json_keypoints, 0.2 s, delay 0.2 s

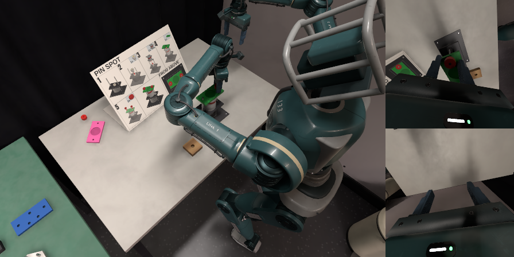R 513 -287 1027, 0 1 -100, 100 -9 0, 80. L 416 -43 972, 0 0 -100, -75 67 1, 40. Base. Camera 1 602 1767, 37 -43 -83, -76 -65 0
{"right": {"points": [513.0, -287.5, 1147.2, 463.2, -282.0, 1027.3, 562.6, -291.4, 1027.1]}, "left": {"points": [416.2, -43.4, 1091.5, 393.4, -23.0, 971.7, 438.1, -62.9, 971.4]}, "base": [0.0, 0.0, 0.000]}

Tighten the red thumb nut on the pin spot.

{"right": {"points": [513.2, -287.8, 1147.0, 463.4, -282.3, 1027.1, 562.7, -291.7, 1027.0]}, "left": {"points": [415.1, -43.0, 1091.5, 385.2, -49.1, 971.6, 443.6, -35.8, 971.4]}, "base": [0.1, 0.0, 0.000]}
